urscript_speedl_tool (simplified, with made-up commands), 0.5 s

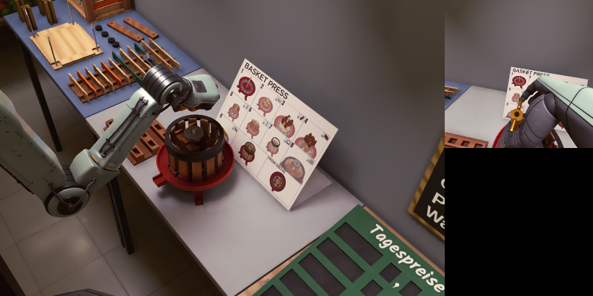R -78 856 1007, -21 88 42, 88 -1 47, 52, tips 19 9 149, 20 107 150, 8 54 76, -13 51 68. Base. Camera 1103, 0 72 70, 100 0 0

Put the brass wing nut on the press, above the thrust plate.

speedl(in_tool([-0.077, -0.039, -0.061, 0.00, 0.01, 0.02]), a=5)
rq_move(173)
set_thumb([0.000, 0.000, 0.000])
set_index([0.000, 0.000, 0.000])
set_middle([0.000, 0.000, 0.000])
set_ring([0.000, 0.000, 0.000])
set_base([0.000, 0.000, 0.000])
